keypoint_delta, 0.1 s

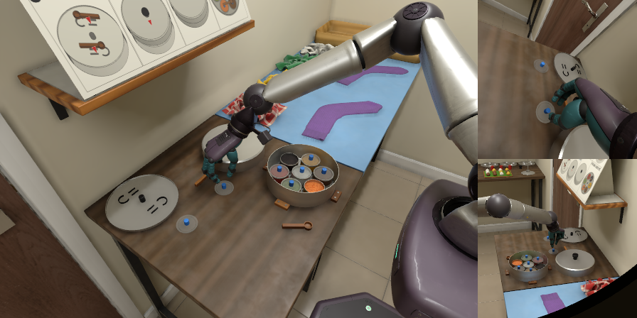R -60 566 555, 1 100 0, -93 1 -36, 23, tips 15 28 125, 24 66 125, 6 66 125, -10 40 66, -22 40 59. Base. Camera 1465, -2 67 74, 100 3 0

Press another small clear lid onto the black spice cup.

R500511501505500501497500498i500501500m500501500r500500499l500500499
